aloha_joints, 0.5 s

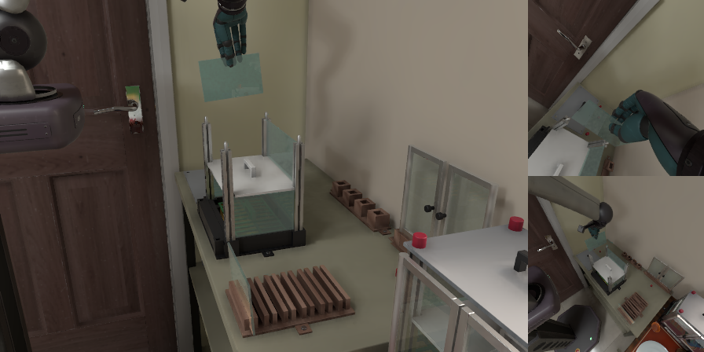R joints -15 21 -20 105 -122 -64 54, 486 122 386, 15 9 -98, 2 100 9, 0, tips 15 42 124, 21 56 126, 3 56 126, -13 57 122, -28 69 109. Torso joints 838. Base. Camera 245 -941 506, 27 90 -35, 96 -29 -1
[-0.259, 0.368, -0.347, 1.830, -2.131, -1.122, 0.937, 0.00, 0.015, 0.042, 0.124, 0.021, 0.056, 0.126, 0.003, 0.056, 0.126, -0.013, 0.057, 0.122, -0.028, 0.069, 0.109, 0.838, 0.000, 0.000, 0.000]

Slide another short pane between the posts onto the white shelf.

[-0.267, 0.422, -0.319, 1.835, -2.090, -1.088, 0.875, 0.00, 0.015, 0.051, 0.121, 0.020, 0.051, 0.123, 0.003, 0.054, 0.125, -0.013, 0.057, 0.122, -0.027, 0.070, 0.109, 0.838, 0.000, 0.000, 0.000]
